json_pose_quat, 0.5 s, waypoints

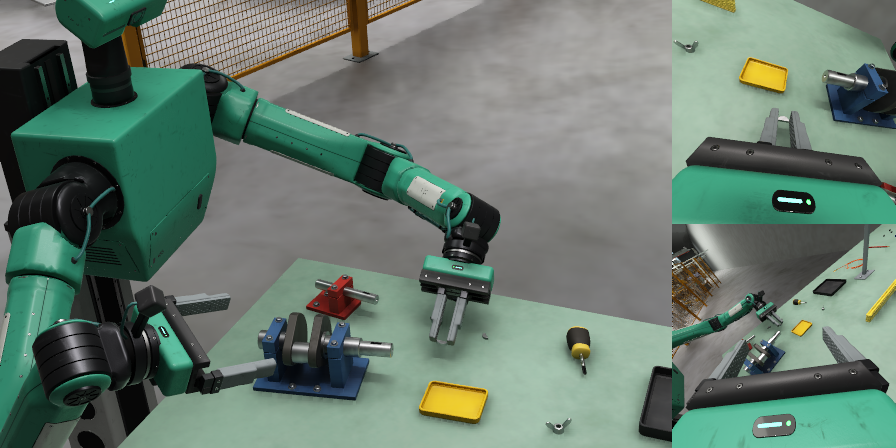R 501 -492 268, 57 77 -29, 74 -63 -24, 110. L 659 -143 42, -6 -84 -53, -99 0 10, 17. Camera 960 -1307 918, -32 81 -48, 94 32 -9
{"right": {"position": [0.501, -0.492, 0.268], "rotation": [0.336, -0.756, -0.267, -0.494], "gripper": 0.110}, "left": {"position": [0.659, -0.143, 0.042], "rotation": [0.373, 0.634, -0.603, 0.309], "gripper": 0.017}}

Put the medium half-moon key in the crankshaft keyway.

{"right": {"rotation": [0.336, -0.756, -0.268, -0.494]}, "left": {"position": [0.652, -0.151, 0.085], "rotation": [0.403, 0.787, -0.418, 0.209], "gripper": 0.011}}
